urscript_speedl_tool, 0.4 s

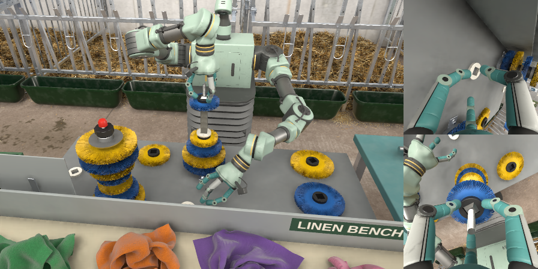R 11 485 941, 1 100 0, -40 1 92, 42, tips 0 -29 146, 27 16 146, -23 15 146. L 18 757 719, -65 70 -30, -41 -66 -63, 56, tips 0 28 146, 7 -4 147, -63 -36 147. Base. Camera 807, 0 57 82, 100 0 0

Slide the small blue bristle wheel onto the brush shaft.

speedl(in_tool([0.001, 0.000, 0.005, 0.00, 0.00, 0.00]), a=5) # right
rq_move(205) # right
set_thumb([0.000, 0.000, 0.000]) # right
set_index([0.000, 0.000, 0.000]) # right
set_middle([0.000, 0.000, 0.000]) # right
speedl(in_tool([-0.001, 0.001, 0.001, 0.00, 0.00, 0.00]), a=5) # left
rq_move(154) # left
set_thumb([0.000, 0.000, 0.000]) # left
set_index([0.000, 0.000, 0.000]) # left
set_middle([0.000, 0.000, 0.000]) # left
set_base([0.000, 0.000, -0.002])
